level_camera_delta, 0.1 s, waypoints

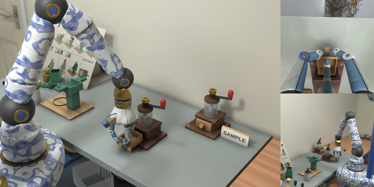R -63 807 1130, -1 100 -3, -36 3 93, 10, tips 0 -13 146, 10 6 146, -12 6 146. Base. Camera 1708, 0 47 88, 100 0 0

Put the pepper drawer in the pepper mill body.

R503501503500500500490t500513493i483490489m517490489
